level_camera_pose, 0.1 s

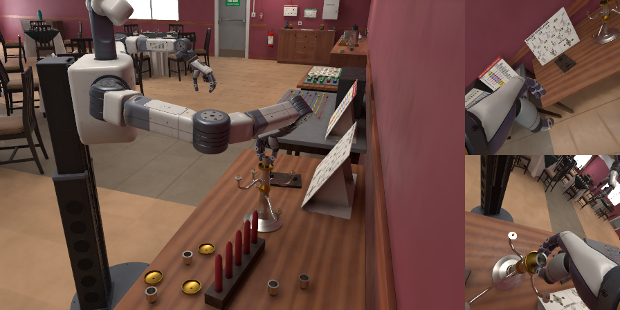R 129 507 1133, 1 100 0, -67 1 74, 24, tips 14 28 124, 23 67 125, 6 66 125, -10 40 65, -21 39 59. L -133 396 1699, 0 100 0, -97 0 24, 55, tips 15 -12 125, 24 -82 125, 6 -82 126, -10 -40 66, -21 -39 59. Base. Camera 769, 1 40 92, 100 -2 0
R532627533501600500433501574024t500500500i500500500m500500500r500500500l500500500 L467599675500600500403500524055t500500500i500500500m500500500r500500500l500500500 B500500500

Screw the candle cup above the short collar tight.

R532627533500600500476500597006t505530488i498485495m500487494r500500498l501500497 Ll500500499
